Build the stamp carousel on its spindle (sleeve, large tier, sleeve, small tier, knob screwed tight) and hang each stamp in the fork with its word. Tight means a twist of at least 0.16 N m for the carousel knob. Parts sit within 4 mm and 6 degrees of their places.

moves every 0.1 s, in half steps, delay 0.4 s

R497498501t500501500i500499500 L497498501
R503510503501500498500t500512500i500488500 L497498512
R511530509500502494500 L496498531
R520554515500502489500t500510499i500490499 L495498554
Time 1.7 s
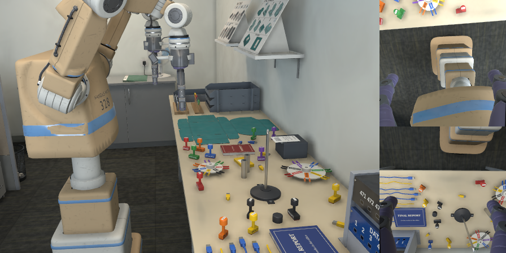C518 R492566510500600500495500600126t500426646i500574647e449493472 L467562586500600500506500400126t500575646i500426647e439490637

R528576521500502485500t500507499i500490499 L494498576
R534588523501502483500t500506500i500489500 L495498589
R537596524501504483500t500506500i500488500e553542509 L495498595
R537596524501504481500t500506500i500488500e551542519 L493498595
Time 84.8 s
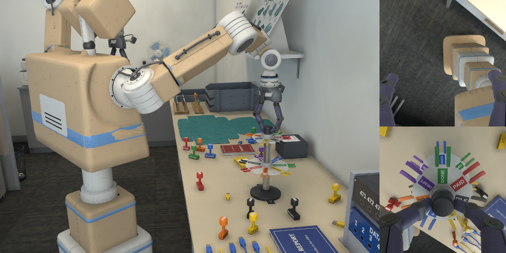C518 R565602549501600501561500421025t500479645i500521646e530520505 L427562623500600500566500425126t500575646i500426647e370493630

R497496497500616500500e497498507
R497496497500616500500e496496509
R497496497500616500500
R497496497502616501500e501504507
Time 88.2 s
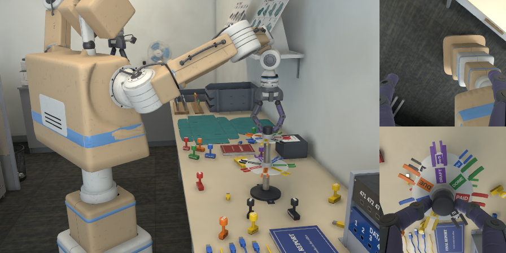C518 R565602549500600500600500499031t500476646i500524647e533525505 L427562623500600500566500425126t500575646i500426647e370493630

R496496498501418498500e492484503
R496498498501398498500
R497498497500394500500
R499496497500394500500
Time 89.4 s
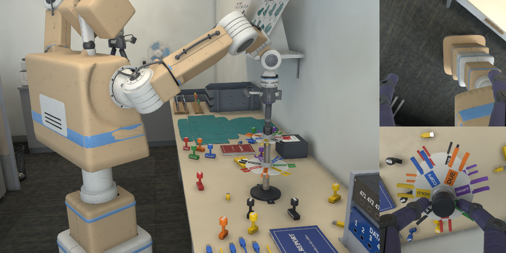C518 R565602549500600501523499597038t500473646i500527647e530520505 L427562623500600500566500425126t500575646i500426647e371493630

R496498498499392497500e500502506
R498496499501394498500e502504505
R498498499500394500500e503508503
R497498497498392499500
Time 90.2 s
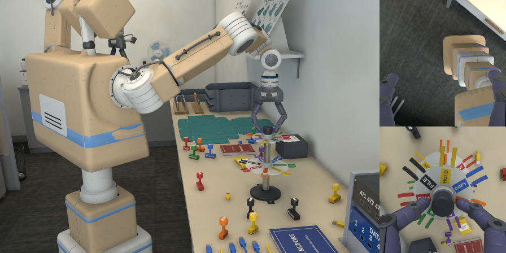C518 R565602549500600501401500517038t500473646i500527647e530521505 L427562623500600500566500425126t500575646i500426647e371493630

R497498497500476500500
hold
Rt500505500i500495500
R498496499
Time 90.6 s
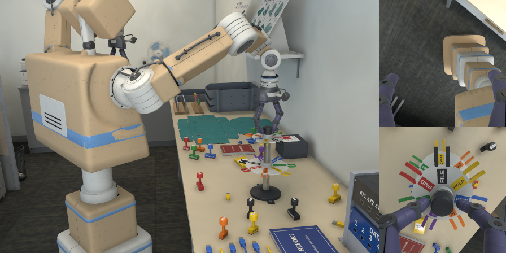C518 R565602549500600501417501444038t500473646i500527647e530520505 L427562623500600500566500425126t500575646i500426647e370493630

Rt500505500i500495500
Rt500499500i500494500
Rt500499500i500495500
Rt500505499i500495499
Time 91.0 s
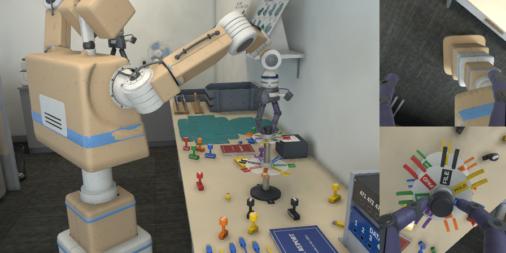C518 R565602549500600501423500436036t500474646i500527647e530520505 L427562623500600500566500425126t500575646i500426647e371493630

Rt500513496i500485494
Rt500516494i500480491
R496498498500506500500t500515495
R496498498500540500500t500515495i500479492
R496496498500580500500t500509498i500487496
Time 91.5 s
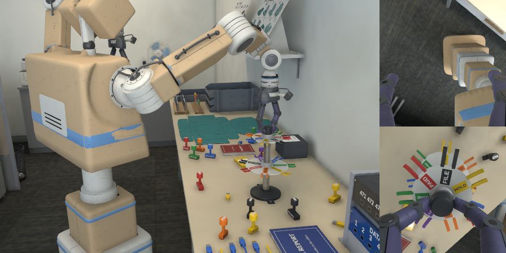C518 R565602549500600501423500436029t500476646i500521647e530520505 L427562623500600500566500425126t500575646i500426647e370493630

R497496497500598500500
R497498497500604500500t500511497i500485495
R498498499500604500500t500513495i500482493e502510505
R498498499502602501500t500515495i500479492
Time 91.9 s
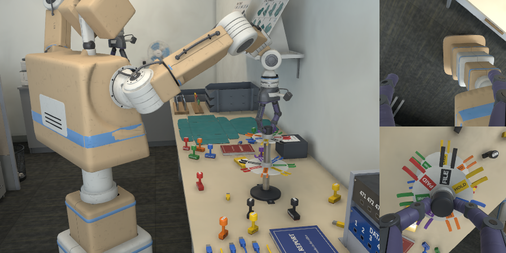C518 R565602549500600501416500445025t500478646i500520646e530521505 L427562623500600500566500425126t500575646i500426647e370493630

R497498497502602501500t500516494i500476490e501504507
R497498497501604503500t500514495i500479492e497500507
R497498497499604502500t500516494i500476490
R496496498500604500500t500517493i500473488e499502508
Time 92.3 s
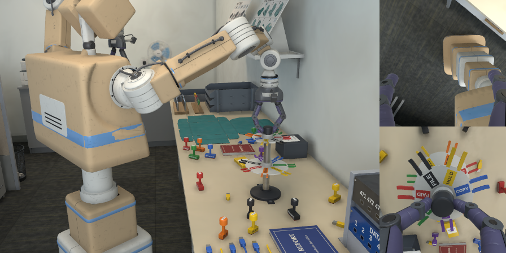C518 R565602549501600501401500515026t500478646i500521647e532523505 L427562623500600500566500425126t500575646i500426647e370493630

R497498497500606500500t500519492i500471486e498498506
R497498497502602501500
R497496497502604501500e500500506
R497496497502604501500t500516494i500475490
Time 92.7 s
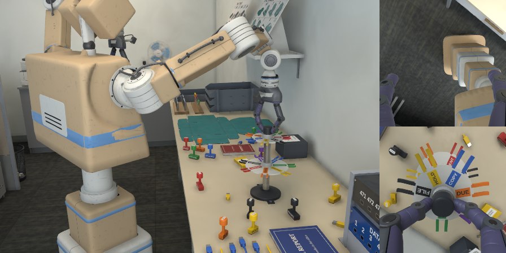C518 R565602549500600501436500577025t500479646i500521647e532524505 L427562623500600500566500425126t500575646i500426647e370493630

R497496497500602500500t500518493i500473488e499502508
R499498497499604502500i500471487e496500509
R499498497499606502500
R499498497502598501500t500518493i500470486e500502504
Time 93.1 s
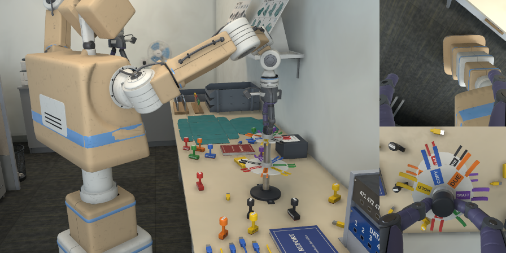C518 R565602549500600501497499600025t500479646i500521646e532524505 L427562623500600500566500425126t500575646i500426647e370493630

R497498497500564500500
R497496497500526500500i500472488
hold
R497498497
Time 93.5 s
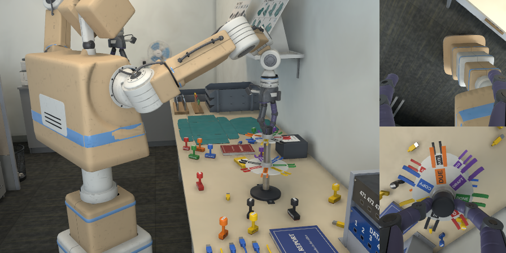C518 R565602549500600500571500570024t500480645i500520646e532524505 L427562623500600500566500425126t500575646i500426647e370493630

R497498497500508500500
R497498497500528500500
R497498497500550500500
R496498498502560501500
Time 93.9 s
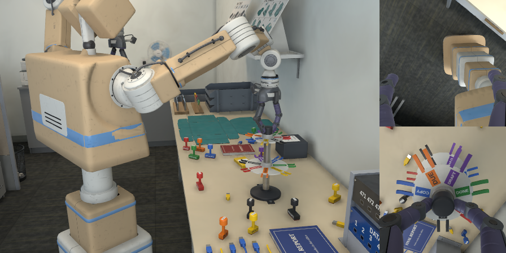C518 R565602549500600501587500549024t500480646i500521646e532523505 L427562623500600500566500425126t500575646i500426647e370493630

R494498504502558501500i500471487
R495496507500538500500
R496496509500516500500
hold
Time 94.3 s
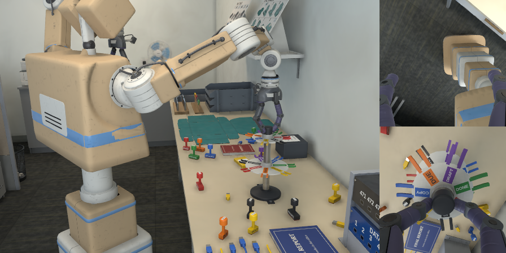C518 R565602548500600500592500539024t500480646i500521647e532524505 L427562623500600500566500425126t500575646i500426647e370493630

hold
Rt500514495i500478491
R497494507t500505499i500492498
Rt500499500i500501500
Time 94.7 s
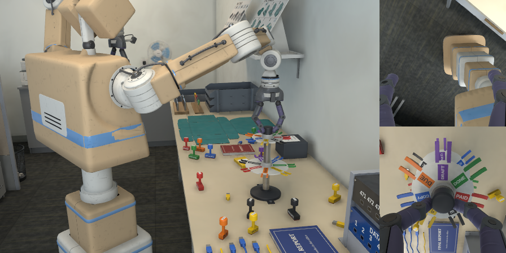C518 R565602547500600500600500509023t500480646i500519646e533526505 L427562623500600500566500425126t500575646i500426647e371493630

Rt500497500i500503500
Rt500496500i500505500
Rt500492499i500509499
Rt500494500i500508500
Ri500505500
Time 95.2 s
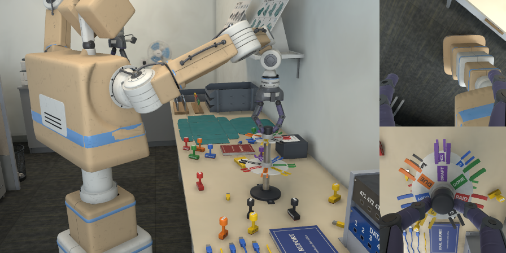C518 R565602548500600500600500507026t500478646i500520647e533526505 L427562623500600500566500425126t500575646i500426647e371493630

R496496498
R494486498e491486507
R493472497498496499500t500501500i500499500e484474508
R488458497496490498500t500506498i500492498e479468515
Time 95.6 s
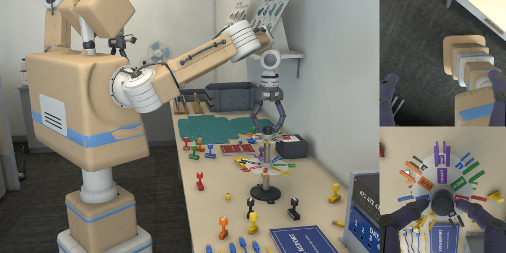C518 R565602549500600501600500507041t500471646i500528646e533526505 L427562623500600500566500425126t500575646i500426647e370493630

R482450497494482500500t500503500i500497500e474466521
R474458494490476498500t500507499i500490498e472464521
R466472492488470497500t500499501i500501501e475468513
R456488490486466496500
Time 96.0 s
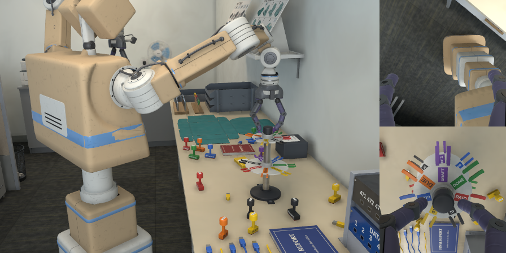C518 R564600549500600500600500508043t500470646i500530647e531523505 L427562623500600500566500425126t500575646i500426647e370493630

R453502489486468496500
R451512488487468495500
R449518487489466495500
R446520488489466495500
